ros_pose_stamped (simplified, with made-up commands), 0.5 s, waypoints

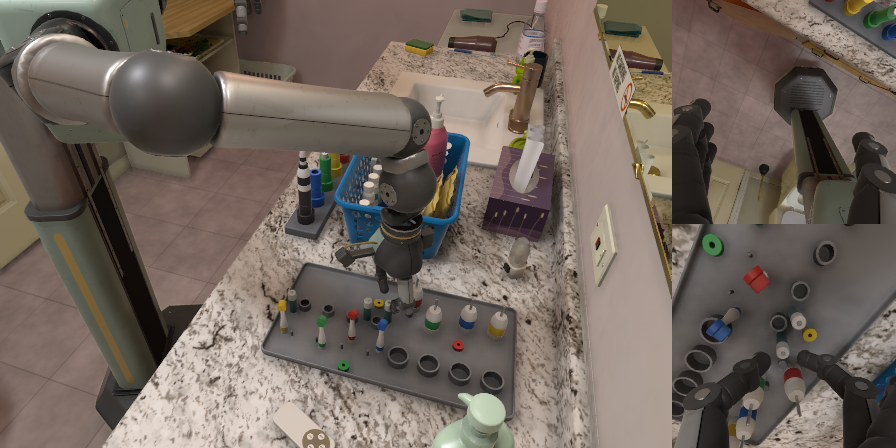R 555 -393 73, -2 5 -100, -30 95 5, 24, tips 0 -22 145, 23 102 129, 0 20 146, -23 102 130. L 301 206 345, 0 0 -100, 0 -100 0, 126, tips 0 76 145, 23 -74 147, 0 -74 147, -23 -74 147. Base. Camera 432 -914 670, 5 76 -64, 100 -6 0
right_pose: {position: {x: 0.5548, y: -0.3928, z: 0.0726}, orientation: {x: 0.150, y: -0.988, z: -0.026, w: 0.007}}
right_gripper: {position: 0.0238}
right_thumb: {thumb_x: 0.0000, thumb_y: -0.0216, thumb_z: 0.1450}
right_index: {index_x: 0.0230, index_y: 0.1020, index_z: 0.1290}
right_middle: {middle_x: 0.0000, middle_y: 0.0199, middle_z: 0.1462}
right_ring: {ring_x: -0.0230, ring_y: 0.1016, ring_z: 0.1301}
left_pose: {position: {x: 0.3006, y: 0.2056, z: 0.3453}, orientation: {x: -1.000, y: 0.000, z: 0.001, w: 0.000}}
left_gripper: {position: 0.1261}
left_thumb: {thumb_x: 0.0000, thumb_y: 0.0757, thumb_z: 0.1449}
left_index: {index_x: 0.0230, index_y: -0.0740, index_z: 0.1466}
left_middle: {middle_x: 0.0000, middle_y: -0.0740, middle_z: 0.1466}
left_ring: {ring_x: -0.0230, ring_y: -0.0740, ring_z: 0.1466}
base: {forward: 0.0000, left: 0.0000, turn_left: 0.000}

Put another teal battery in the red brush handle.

right_pose: {position: {x: 0.5553, y: -0.3926, z: 0.0562}, orientation: {x: 0.150, y: -0.988, z: -0.023, w: 0.007}}
right_gripper: {position: 0.0137}
right_thumb: {thumb_x: 0.0000, thumb_y: -0.0165, thumb_z: 0.1450}
right_index: {index_x: 0.0230, index_y: 0.1030, index_z: 0.1290}
right_middle: {middle_x: 0.0000, middle_y: 0.0145, middle_z: 0.1470}
right_ring: {ring_x: -0.0230, ring_y: 0.1031, ring_z: 0.1291}
left_pose: {position: {x: 0.3010, y: 0.2053, z: 0.3452}, orientation: {x: -1.000, y: 0.000, z: 0.001, w: 0.000}}
base: {forward: -0.0001, left: 0.0000, turn_left: 0.000}
